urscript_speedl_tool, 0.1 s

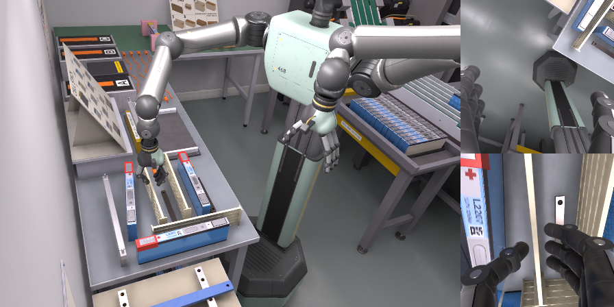R -179 913 954, 4 100 1, 91 -4 41, 18, tips 0 -19 145, 23 17 146, 0 17 146, -23 17 146. L 289 572 765, 0 100 0, -75 0 67, 126, tips 0 76 145, 23 -74 147, 0 -74 147, -23 -74 147. Base. Camera 1039, 8 62 78, 99 -12 0

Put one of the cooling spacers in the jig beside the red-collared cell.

speedl(in_tool([0.007, -0.003, 0.084, 0.00, 0.00, 0.00]), a=5) # right
rq_move(219) # right
set_thumb([0.000, 0.000, 0.000]) # right
set_index([0.000, 0.000, 0.000]) # right
set_middle([0.000, 0.000, 0.000]) # right
set_ring([0.000, 0.000, 0.000]) # right
speedl(in_tool([0.000, 0.000, 0.000, 0.00, 0.00, 0.00]), a=5) # left
rq_move(0) # left
set_thumb([0.000, 0.000, 0.000]) # left
set_index([0.000, 0.000, 0.000]) # left
set_middle([0.000, 0.000, 0.000]) # left
set_ring([0.000, 0.000, 0.000]) # left
set_base([0.000, 0.000, 0.00])
